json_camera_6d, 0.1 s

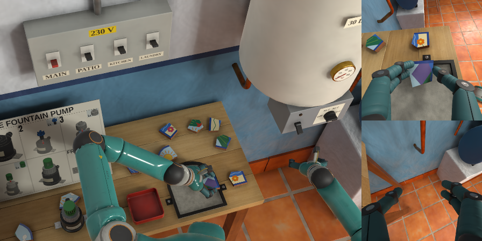R 449 151 2019, -1 -15 99, 100 7 2, 80, tips 0 -49 146, 12 48 147, -12 48 147. L 107 218 1978, 57 21 80, 25 88 -41, 40, tips 0 30 146, 12 -23 145, -12 -31 147. Base. Camera 1811, 7 -54 -84
{"right": {"position": [0.449, 0.151, 2.019], "rotation": [0.075, -0.986, -0.151, 0.997, 0.072, 0.020], "gripper": 0.080, "thumb": [0.000, -0.049, 0.146], "index": [0.012, 0.048, 0.147], "middle": [-0.012, 0.048, 0.147]}, "left": {"position": [0.107, 0.218, 1.978], "rotation": [0.785, -0.428, -0.448, 0.249, 0.880, -0.405], "gripper": 0.040, "thumb": [0.000, 0.030, 0.146], "index": [0.012, -0.023, 0.145], "middle": [-0.012, -0.031, 0.147]}, "base": [0.000, 0.000, 0.000]}

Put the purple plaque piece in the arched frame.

{"right": {"position": [0.449, 0.151, 2.019], "rotation": [0.075, -0.986, -0.149, 0.997, 0.073, 0.022], "gripper": 0.080, "thumb": [0.000, -0.049, 0.146], "index": [0.012, 0.048, 0.147], "middle": [-0.012, 0.048, 0.147]}, "left": {"position": [0.106, 0.214, 1.980], "rotation": [0.786, -0.423, -0.452, 0.240, 0.881, -0.407], "gripper": 0.025, "thumb": [0.000, 0.024, 0.145], "index": [0.012, -0.024, 0.146], "middle": [-0.012, -0.021, 0.145]}, "base": [0.000, 0.000, 0.000]}
